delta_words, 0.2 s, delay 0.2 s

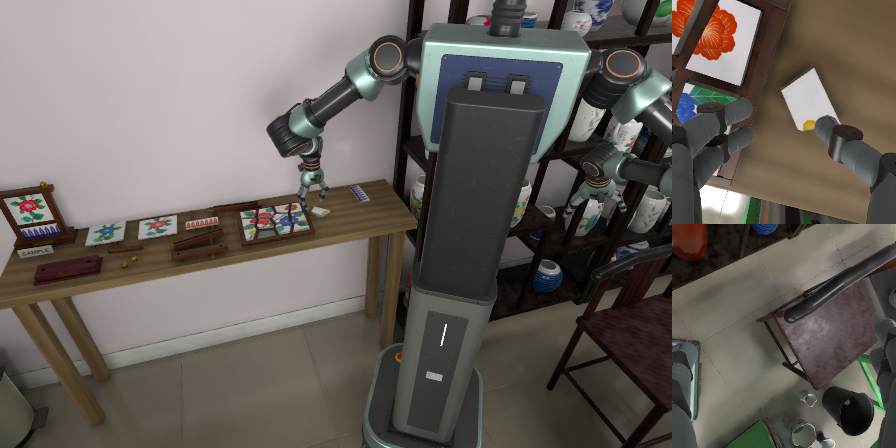R 781 738 1061, 38 87 30, 92 -34 -18, 126, tips 0 -75 146, 12 74 147, -12 74 147. L -87 886 1325, 0 100 0, 83 0 56, 46, tips 0 32 145, 12 -31 147, -12 -31 147. Base. Camera 946, 0 60 80, 100 0 0

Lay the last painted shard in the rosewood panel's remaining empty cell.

R right 0 L right 21 down 10 away 13 ccw 24t500500500i500500500m500500500 B500500500
